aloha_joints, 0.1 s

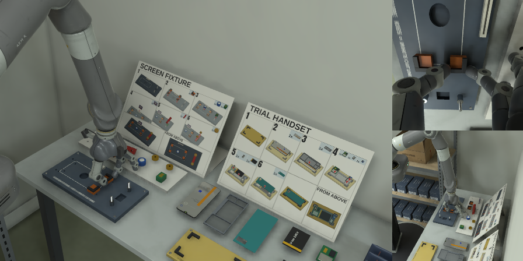R joints 7 53 -7 114 19 17 -21, 514 -101 40, 1 0 -100, 96 -28 1, 25, tips 0 -24 175, 30 95 176, 0 24 178, -30 95 176. Torso joints 901. Base. Camera -378 -623 964, 79 21 -58, 31 -95 8
[0.116, 0.926, -0.117, 1.983, 0.324, 0.288, -0.361, 0.16, 0.000, -0.024, 0.175, 0.030, 0.095, 0.176, 0.000, 0.024, 0.178, -0.030, 0.095, 0.176, 0.901, 0.000, 0.000, 0.000]

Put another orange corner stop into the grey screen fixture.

[0.115, 0.915, -0.119, 1.989, 0.322, 0.291, -0.361, 0.20, 0.000, -0.028, 0.175, 0.030, 0.095, 0.176, 0.000, 0.026, 0.178, -0.030, 0.095, 0.176, 0.900, 0.000, 0.000, 0.000]
